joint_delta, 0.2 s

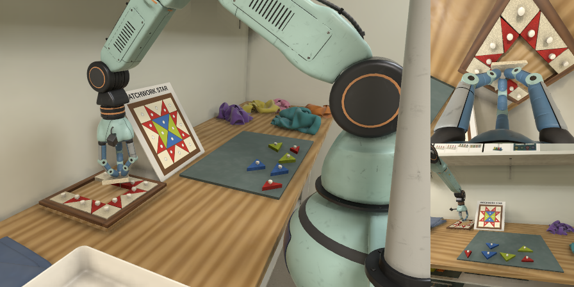R joints 0 43 88 -1 44 -9, 554 1 84, -1 -1 -100, 99 17 -1, 8, tips 0 -11 146, 11 6 146, -11 7 146. Torso joints 308. Base. Camera -2 550 419, 42 -85 -33, -90 -45 1

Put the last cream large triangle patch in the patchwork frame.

R488575344503575502492t500505497i495496497m506496497
